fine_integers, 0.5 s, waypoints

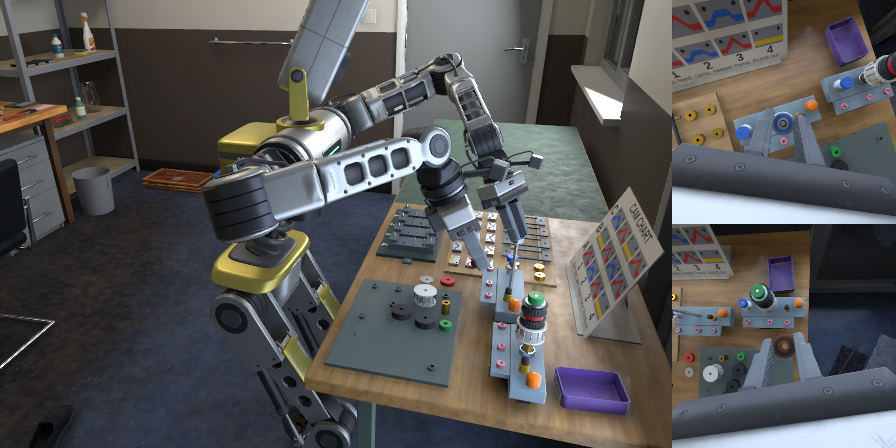R 446 -252 280, 46 12 -88, 26 -96 0, 25. L 509 42 193, 43 -23 -87, -47 -88 0, 25. Base. Camera 472 -1044 703, -29 86 -43, 95 32 -2
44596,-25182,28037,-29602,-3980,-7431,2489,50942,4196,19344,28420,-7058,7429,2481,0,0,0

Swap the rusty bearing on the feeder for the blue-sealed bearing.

44691,-25171,27994,-29607,-3980,-7407,1306,50879,4334,17666,28530,-7078,7162,1269,-8,-1,0
